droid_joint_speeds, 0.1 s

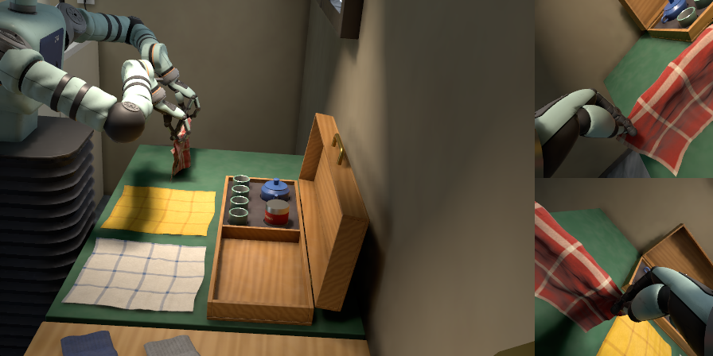R joints 71 25 -68 116 80 -132 141, 423 21 908, 0 0 -100, 100 -2 0, 0, tips 9 46 99, 17 32 101, 3 56 104. L joints 50 74 -54 136 66 -89 102, 430 224 908, 0 0 -100, -100 3 0, 0, tips 8 -45 102, 17 -32 101, 3 -54 104. Torso joints 238. Base. Camera 621 -1540 1483, 4 92 -40, 100 -1 8

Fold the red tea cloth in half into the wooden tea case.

[0.09, 0.14, 0.15, 0.01, 0.15, 0.03, -0.13, 1.00, 0.000, 0.000, 0.000, 0.000, 0.000, 0.000, 0.000, 0.000, 0.000, 0.25, -0.07, 0.04, -0.06, 0.31, -0.18, 0.03, 1.00, 0.000, 0.000, 0.000, 0.000, 0.000, 0.000, 0.000, 0.000, 0.000, 0.000, 0.000, 0.000, 0.00]
